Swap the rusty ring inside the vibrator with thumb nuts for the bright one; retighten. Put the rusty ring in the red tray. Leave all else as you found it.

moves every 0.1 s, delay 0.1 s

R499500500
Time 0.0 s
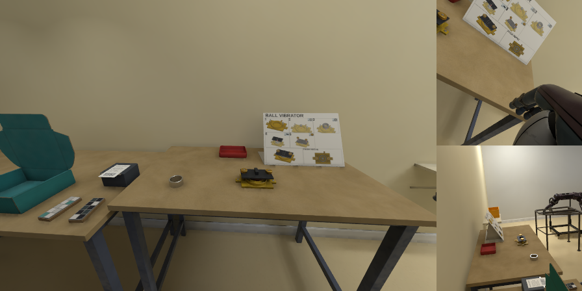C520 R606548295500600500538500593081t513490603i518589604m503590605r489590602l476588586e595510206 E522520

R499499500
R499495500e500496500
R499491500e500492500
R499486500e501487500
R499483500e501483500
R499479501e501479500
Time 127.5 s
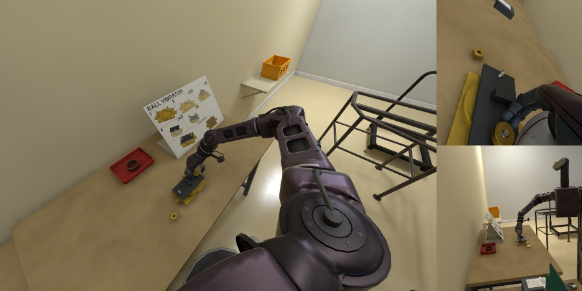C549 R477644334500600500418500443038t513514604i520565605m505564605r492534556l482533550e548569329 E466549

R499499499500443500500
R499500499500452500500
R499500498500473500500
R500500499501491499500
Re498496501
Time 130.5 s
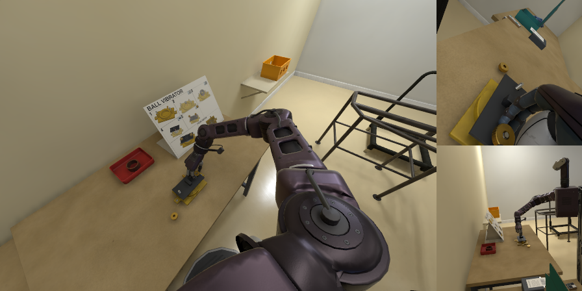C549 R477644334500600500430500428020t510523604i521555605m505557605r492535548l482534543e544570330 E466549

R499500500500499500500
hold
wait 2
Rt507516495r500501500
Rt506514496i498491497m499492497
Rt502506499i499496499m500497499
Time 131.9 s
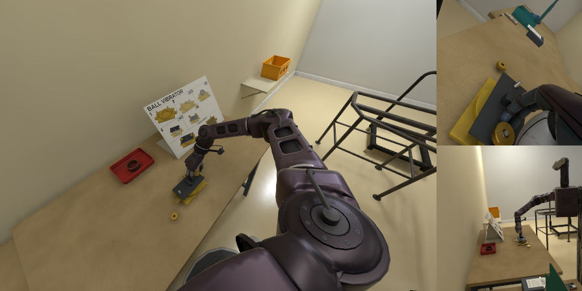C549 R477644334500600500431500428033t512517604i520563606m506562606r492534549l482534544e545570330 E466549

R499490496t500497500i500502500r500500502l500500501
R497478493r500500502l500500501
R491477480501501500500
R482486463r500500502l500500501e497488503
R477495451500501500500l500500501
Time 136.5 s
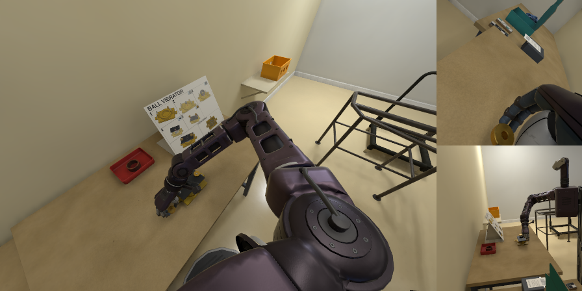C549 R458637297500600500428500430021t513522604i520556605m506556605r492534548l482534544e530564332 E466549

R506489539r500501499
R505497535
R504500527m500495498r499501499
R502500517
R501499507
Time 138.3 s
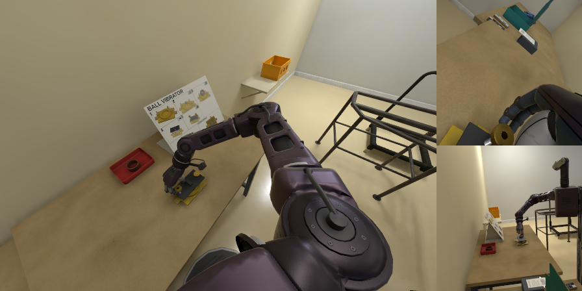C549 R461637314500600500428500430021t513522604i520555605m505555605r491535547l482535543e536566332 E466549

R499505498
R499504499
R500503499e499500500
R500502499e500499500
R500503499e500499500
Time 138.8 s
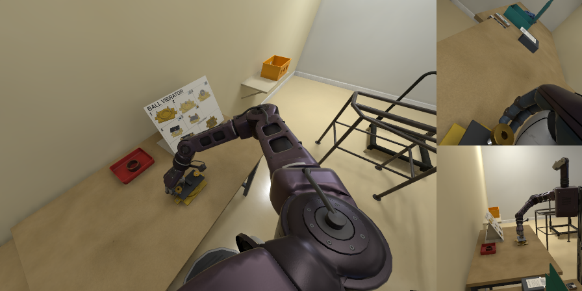C549 R461640314500600500428500430021t513522604i520555605m505555605r491535547l482535543e535567331 E466549

R500504499
R500505499
R500505499
R500504499
R499504499
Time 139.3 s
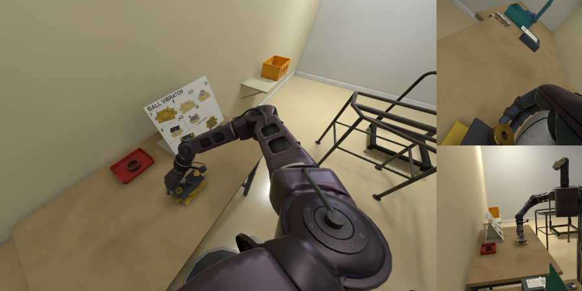C549 R461642314500600500428500430021t513522604i520556605m505555605r491535547l482535543e534569331 E466549

R499504499
hold
R500500499t500513497i498491497m500496499r500501500
hold
hold
R500500500501515500500
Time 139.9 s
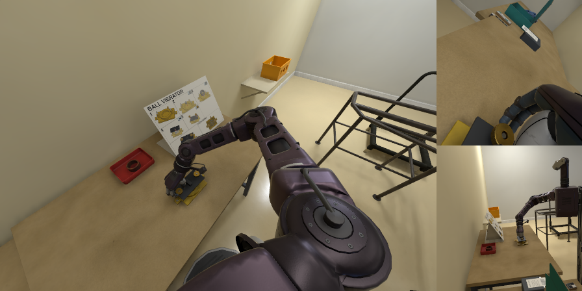C549 R461643314500600500428500430021t513522605i520556605m505556605r491536547l482535543e534569331 E466549

R500500500501530500500
R500500499500536500500e511488502
R500500498499534500500e516505498
R499500498499535500500e523524492
R499500499500539500500t503512496
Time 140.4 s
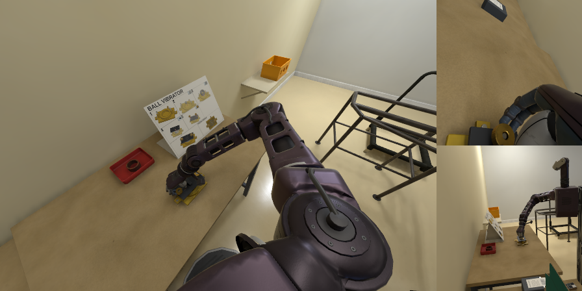C549 R461643313501600500403501478021t510522604i520555605m505556605r491536547l482535543e541570330 E466549

R499500500501541500500t504510497i499493498
R499500500501530501500t501504499i499498499m500498499
R499500500501514501500t499499500i500501500m500501500
Rt499497500i500503500m500503500
Rt500496500i500505500m500505500
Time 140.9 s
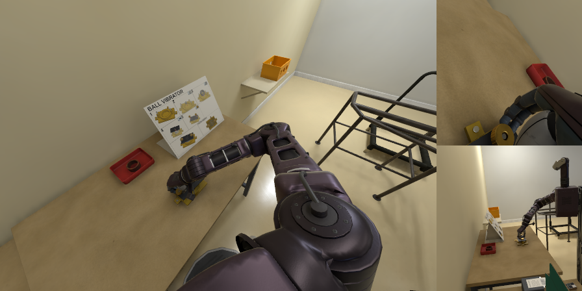C549 R461644314500600500402500518024t511520604i520556605m505556605r491536547l482535543e546580326 E466549

Rt501489500i500512500m500511500r500500502l500499503
Rt502491500i500510500r500498505
Rt501494500i500506500r500499503l501498503
Rt501499500r500498503l500499504
Rr500498503
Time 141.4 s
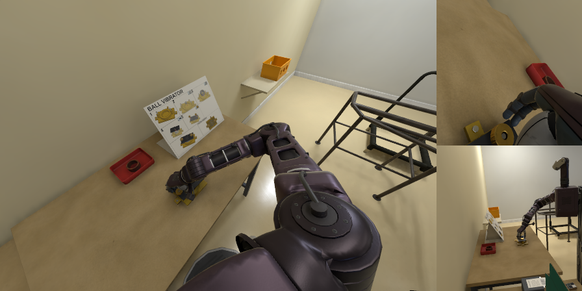C549 R461644314500600500402500518044t512511604i520567605m505568605r491535551l482533547e546580326 E466549

hold
Rr500500502
Rl501500501
Rr500501501
hold
Rr500500501
R506500502
R519501509
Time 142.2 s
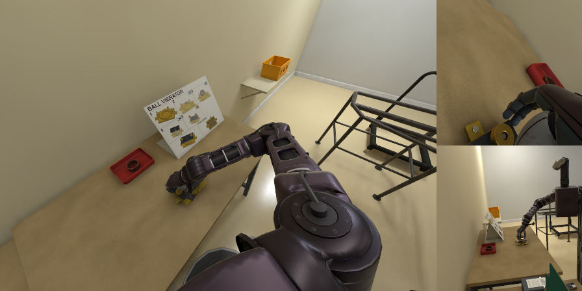C549 R461644314500600500402500518044t512511604i520567605m505568605r492533555l482533550e546580326 E466549

R527501512
R524500509
R518500502
R513500495i500491500
R508500488i500492500
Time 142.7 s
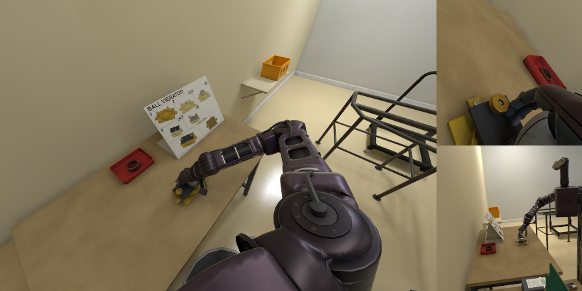C549 R471644317500600500402500518045t512511604i520569605m505568605r492533555l482533550e556577324 E466549

R502500482
R496500477
R491501474i502502501
R486501476i502504501
R482501480i501504500m502507501
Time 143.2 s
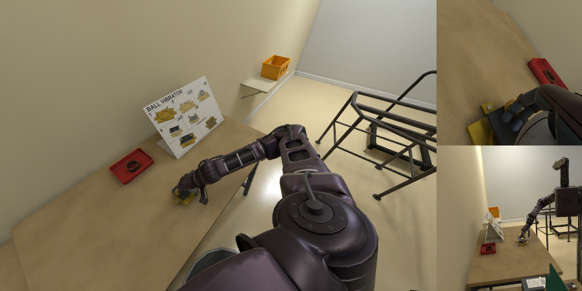C549 R470643310500600501402500519038t512511604i520564605m503560603r492533555l482533550e555580323 E466549

R481503490m502512503
R484503502m503515504
R490503512m502515503
R497502519m501510501e498490505
R503500522m500504500
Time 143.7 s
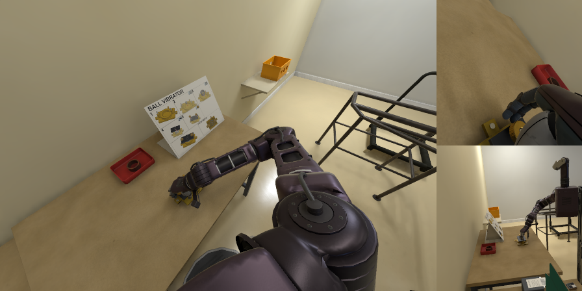C549 R465644310500600500402500517047t512511604i520567605m507575606r492533555l482533550e550581325 E466549

R508499522m499499500
R512500520i498498500m499496500
R515500514i496492500m499494499
R516500505i496487500m499494499
R514500496i498487500
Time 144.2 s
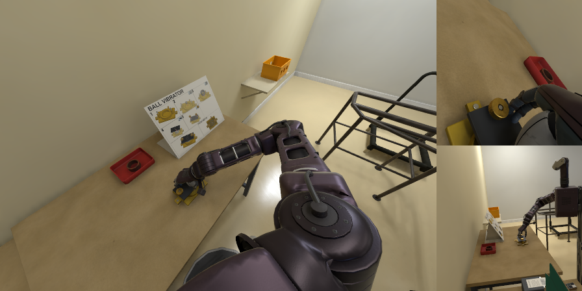C549 R470644318500600500402500518046t512511604i519570605m506570605r492533555l482533550e555577325 E466549

R508500488i500492500
R501500482i501500500m500499500
R496500478i501503500
R491500476i501506500
R487501476i502507501
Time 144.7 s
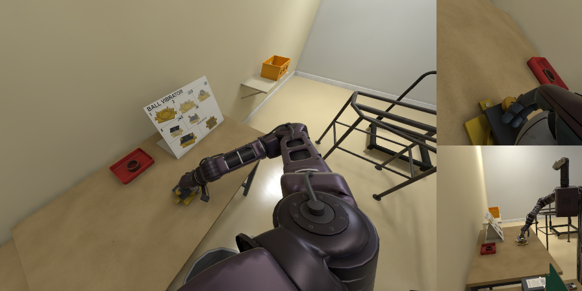C549 R471644311500600501402500519040t512511604i519563605m502564604r492533555l482533550e555579323 E466549

R482502480i502506501
R481503489i501502500m503511503
R484503501i500499500m502514503
R490503511m501514503
R497501519
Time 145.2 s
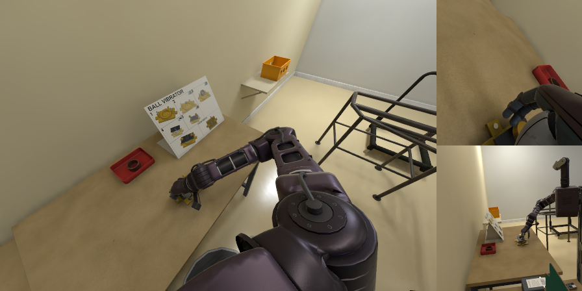C549 R465644308500600500402500518046t513511604i520568606m507571606r492533555l482533550e550583324 E466549

R503500522
R508499522m499498500
R512500519m499496500
R515500514i497492500m499495499
R517501505i497488500m499495499
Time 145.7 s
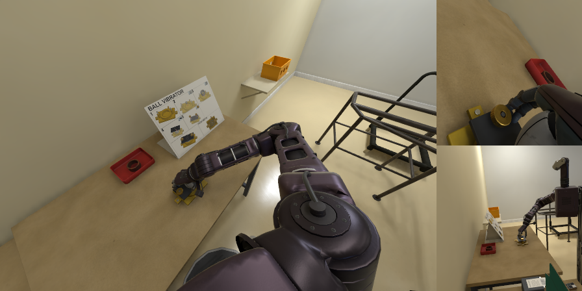C549 R469644318500600500402500518050t512511604i521576605m506572606r492533555l482533550e554578325 E466549

R514500496i498486499
R508500488i499492499e507498499
R502499482i500499500m500499500
R496500478i501504501
R491500476
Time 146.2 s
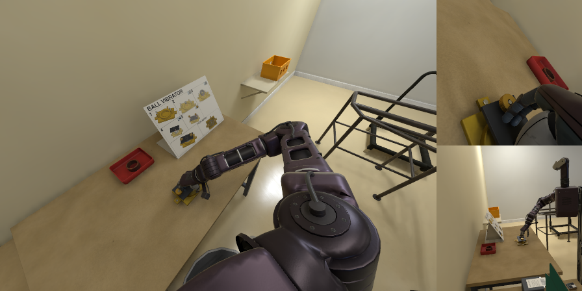C549 R472644313500600501402500518041t512511604i519562605m504566605r492533555l482533550e556578324 E466549

R487501477i502507501
R482502480i501506500m503506501
R481503489i500502500m503512503
R484503501i500499500m503515503
R486502512m502514502
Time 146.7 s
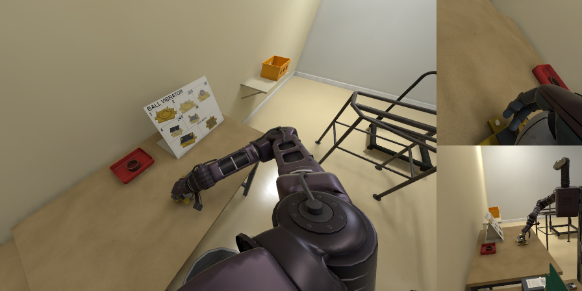C549 R466644307500600501402500518042t513511604i520569606m506563605r492533555l482533550e551582325 E466549

R484501521m500508501
R485500520m499503500
R490499511m498496500
Rm499494499
hold
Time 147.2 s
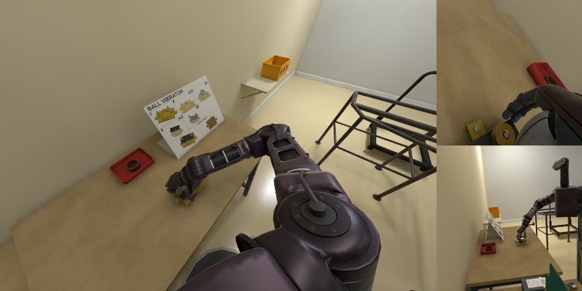C549 R461644313500600500402500518045t513511604i520567606m506570606r492533555l482533550e546581326 E466549

hold
Rm500499500
hold
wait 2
R506500502
R518500509
